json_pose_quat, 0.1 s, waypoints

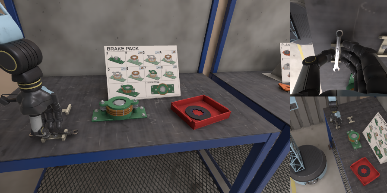R 525 -60 43, 6 -1 -100, 100 -8 6, 17, tips 0 -22 176, 30 20 178, 0 19 178, -30 18 178. Base. Camera -1 -283 447, 84 -24 -49, -25 -97 4
{"arm": {"position": [0.525, -0.060, 0.043], "rotation": [0.023, 0.733, 0.680, 0.022], "gripper": 0.017, "thumb": [0.000, -0.022, 0.176], "index": [0.030, 0.020, 0.178], "middle": [0.000, 0.019, 0.178], "ring": [-0.030, 0.018, 0.178]}, "base": [0.000, 0.000, 0.000]}

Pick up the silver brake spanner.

{"arm": {"position": [0.524, -0.060, 0.056], "rotation": [0.023, 0.733, 0.679, 0.021], "gripper": 0.026, "thumb": [0.000, -0.026, 0.176], "index": [0.030, 0.024, 0.178], "middle": [0.000, 0.022, 0.178], "ring": [-0.030, 0.022, 0.178]}}
